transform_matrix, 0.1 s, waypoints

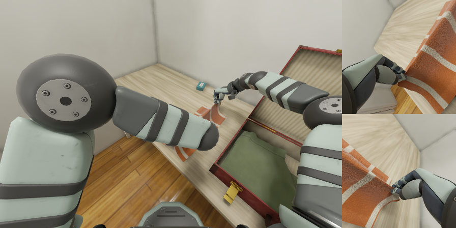R 655 -268 92, 0 2 -100, 81 59 1, 0, tips 13 31 105, 18 42 106, 4 42 105, -10 38 102. L 423 -22 93, 1 0 -100, -87 -49 -1, 0, tips 12 -32 105, 17 -44 106, 4 -44 106, -11 -38 102. Base. Head 0 46. Camera 135 -2 525, 69 0 -72, 0 -100 0
right matrix: -0.586 0.810 -0.003 0.655 0.810 0.586 0.016 -0.268 0.014 0.007 -1.000 0.092; gripper: 0.000; thumb: 0.013 0.031 0.105; index: 0.018 0.042 0.106; middle: 0.004 0.042 0.105; ring: -0.010 0.038 0.102
left matrix: 0.494 -0.869 0.005 0.423 -0.869 -0.494 0.004 -0.022 -0.001 -0.007 -1.000 0.093; gripper: 0.000; thumb: 0.012 -0.032 0.105; index: 0.017 -0.044 0.106; middle: 0.004 -0.044 0.106; ring: -0.011 -0.038 0.102
base: 0.000 0.000 0.000
head: 0.001 0.799

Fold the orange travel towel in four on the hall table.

right matrix: -0.587 0.809 0.000 0.655 0.809 0.587 0.018 -0.268 0.015 0.011 -1.000 0.091; thumb: 0.018 0.070 0.080; index: 0.015 0.018 0.091; middle: 0.004 0.029 0.098
left matrix: 0.497 -0.868 0.004 0.422 -0.868 -0.497 0.002 -0.022 0.000 -0.005 -1.000 0.092; thumb: 0.019 -0.072 0.079; index: 0.016 -0.019 0.093; middle: 0.004 -0.032 0.098
head: -0.002 0.799
